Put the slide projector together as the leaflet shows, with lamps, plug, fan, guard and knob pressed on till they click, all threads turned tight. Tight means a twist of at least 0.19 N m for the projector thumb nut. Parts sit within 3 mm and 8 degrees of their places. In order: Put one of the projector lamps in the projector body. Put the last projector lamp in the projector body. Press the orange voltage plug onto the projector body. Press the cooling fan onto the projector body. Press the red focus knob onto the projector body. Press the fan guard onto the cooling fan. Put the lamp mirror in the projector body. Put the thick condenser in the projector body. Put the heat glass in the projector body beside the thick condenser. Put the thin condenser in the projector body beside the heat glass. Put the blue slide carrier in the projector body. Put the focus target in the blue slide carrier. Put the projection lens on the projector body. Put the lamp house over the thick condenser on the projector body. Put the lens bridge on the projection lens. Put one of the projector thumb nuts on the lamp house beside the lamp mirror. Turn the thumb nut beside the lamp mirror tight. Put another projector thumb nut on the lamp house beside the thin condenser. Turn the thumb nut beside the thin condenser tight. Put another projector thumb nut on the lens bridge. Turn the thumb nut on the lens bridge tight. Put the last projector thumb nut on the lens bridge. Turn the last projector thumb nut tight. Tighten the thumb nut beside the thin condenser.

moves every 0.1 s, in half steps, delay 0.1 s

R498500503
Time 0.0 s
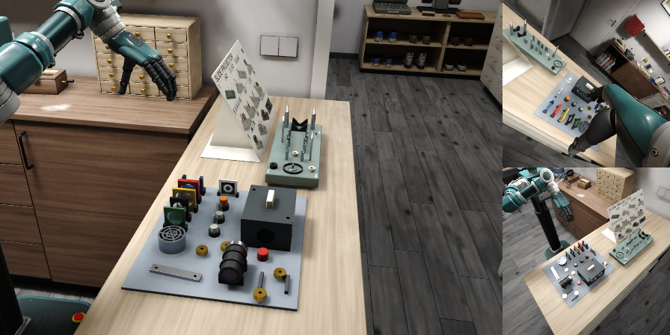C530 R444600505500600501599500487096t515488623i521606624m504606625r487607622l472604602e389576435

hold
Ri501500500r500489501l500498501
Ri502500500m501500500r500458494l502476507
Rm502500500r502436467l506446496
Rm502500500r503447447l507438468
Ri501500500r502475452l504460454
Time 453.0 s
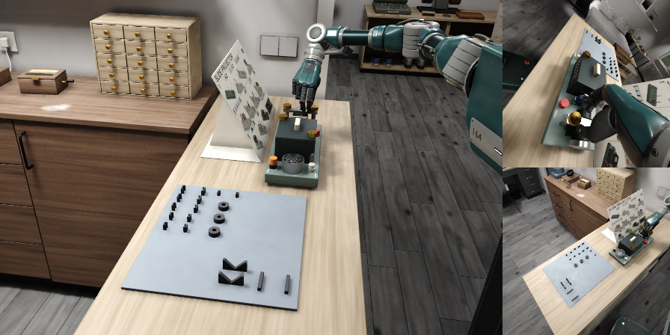C530 R555647604499600501461500408036t508519624i523569625m506570625r490540566l478539559e630589584

R562498482t508505500
R549498505t509509499
R527500531t503503500
R493502542t500501500
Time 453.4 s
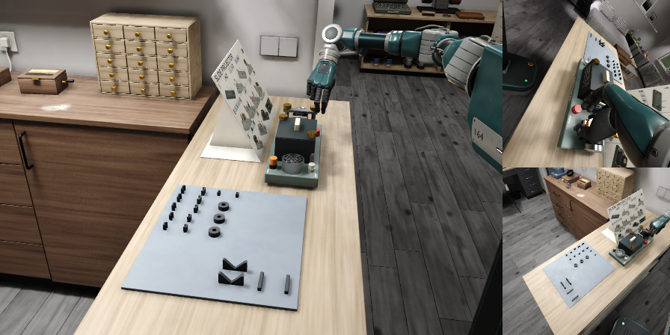C530 R565647606499600500460500408032t517524624i523570625m506571625r490540566l478539559e637591583

R462500536t498499500
R442496526m500499500
R437498517m499491499
R452500491i499495499m500492499
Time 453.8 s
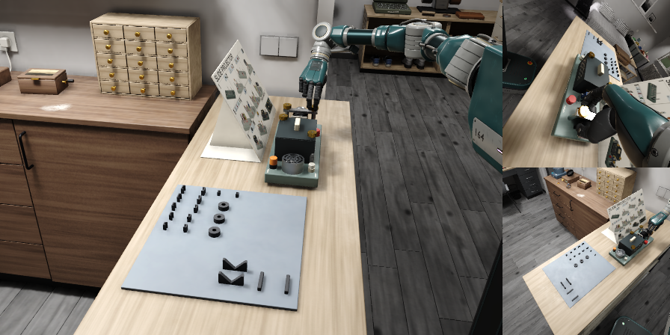C530 R554647611500600499461499408033t515523624i524573626m506571625r490540566l478539559e622585584

R479500461i499494499m500498500
R516496449i500498500
R541496456m500501500
R556498470i500501500m500501500e562530495
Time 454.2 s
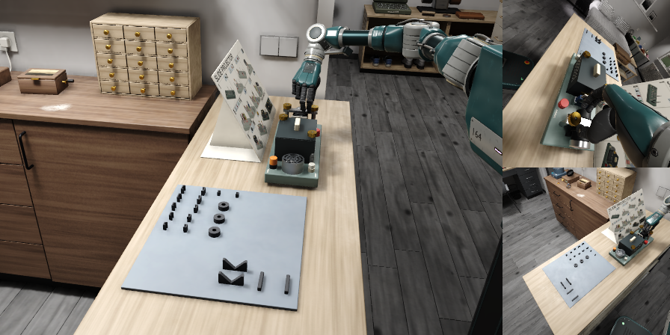C530 R557647603499600501461500408038t507516624i524570625m506570625r490540566l478539559e630588584

R562498482t507505500e556526493
R549498505t508509500e529516495
R527500531t503503500
R493502542t500501500
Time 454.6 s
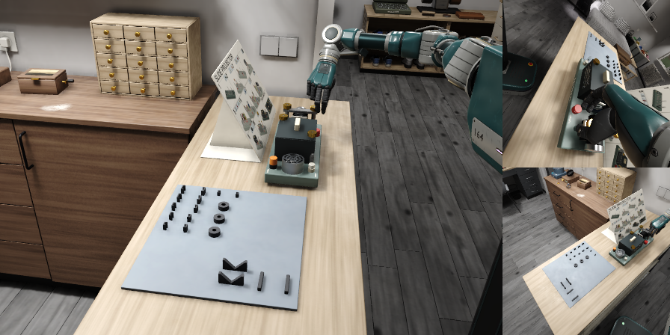C530 R565647606499600500461500408032t516524624i523571625m506570625r490540566l478539559e637592583

R462500539
R442496526t499499500
R435498516m498491498
R452500491i499495499m499491498
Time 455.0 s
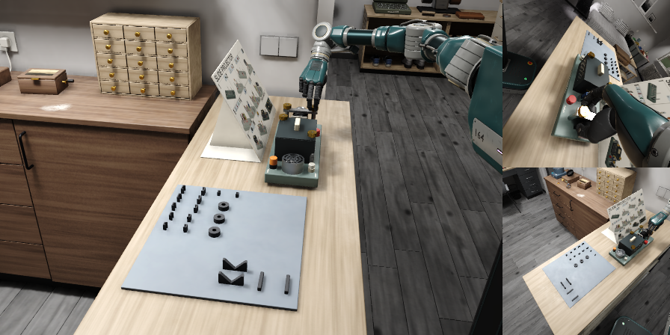C530 R555647610500600499461499408035t515523624i524575626m506571625r490540566l478539559e622586584

R481500463i499494499m500498499
R516498449i500498500m500501500
R541496456
R556498470i500501500
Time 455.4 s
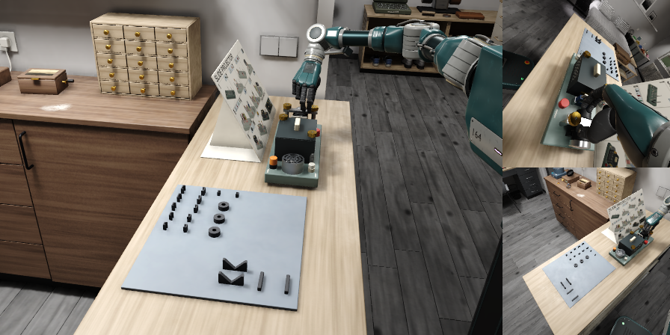C530 R557647603499600501461500408039t509516624i524570625m506570625r490540566l478539559e630589584

R560500481t506506500
R548498504t506509499
R526498532t502503500
R493500542t500501500
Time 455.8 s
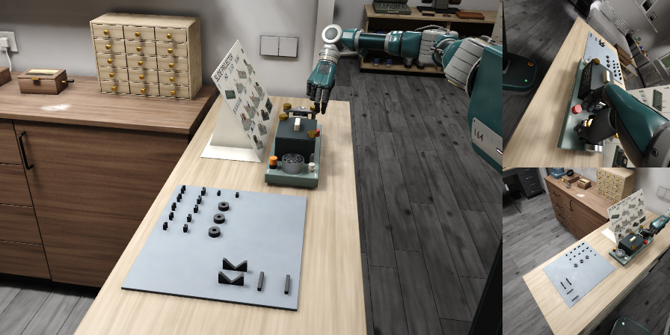C530 R565647606499600500460500408032t516524624i524571625m506571625r490540566l478539559e637591583

R464500538t499499500
R442498526t499499500
R435498516m498491498
R452500491i498495500m499491498
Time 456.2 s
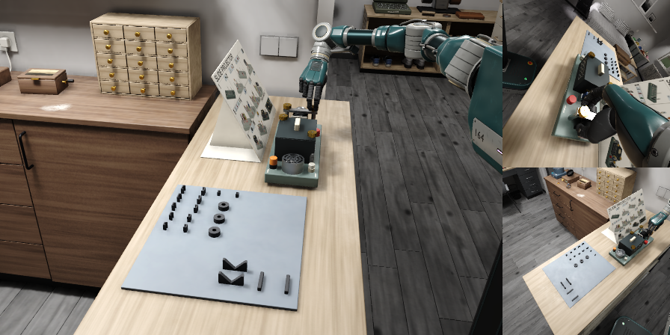C530 R555647610500600499461499408035t515523624i525575625m506572625r490540566l478539559e622586584

R481500463i499494500m500498500
R516496449i500498500
R541494456
R556498470i500501500m500501500
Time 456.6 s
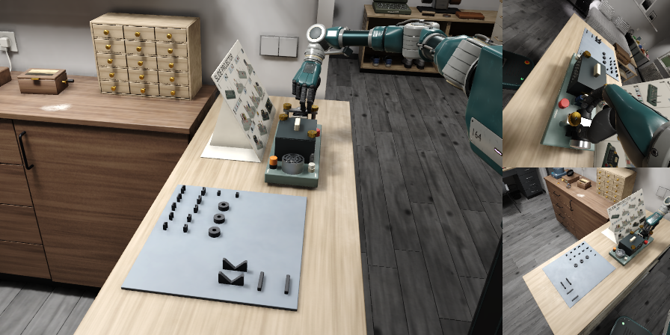C530 R555647604499600501461500408036t509519624i524569625m506570625r490540566l478539559e630588584

R562500482t507505500i500501500
R549498505t509510500
R526498532t503504500
R491500541t500501500
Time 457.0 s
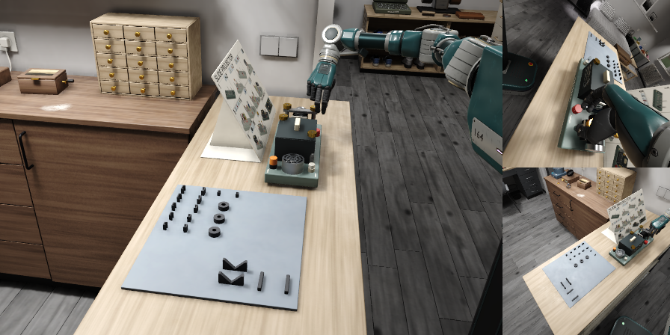C530 R565647605499600500461500408031t516524624i524570625m506570625r490540566l478539559e637591583

R462500536
R442498526t499499500m500499500
R435498516m498491498
R452500491m499491498
